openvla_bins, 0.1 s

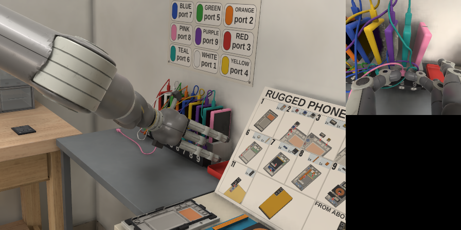R 71 72 1178, 67 32 67, 63 23 -74, 6, tips 0 -17 160, 30 95 176, 0 13 161, -30 94 177. Base. Camera 473, 4 -96 -29

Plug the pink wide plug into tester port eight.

128 128 128 123 128 134 0 128 126 131 128 127 129 128 132 132 128 126 128 128 128 128
